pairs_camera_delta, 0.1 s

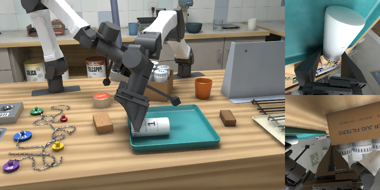R -12 -58 1052, 87 48 -4, 24 -36 90, 2. L -15 95 815, -34 94 -10, 9 -8 -99, 61. Camera 426, -1 -93 -38

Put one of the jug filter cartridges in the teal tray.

R: position x=+0 y=+0 z=+0 rotation rx=+0.0 ry=+0.1 rz=+0.0 grip=-2 | L: position x=+1 y=-1 z=+1 rotation rx=+0.3 ry=+0.0 rz=-0.2 grip=+1
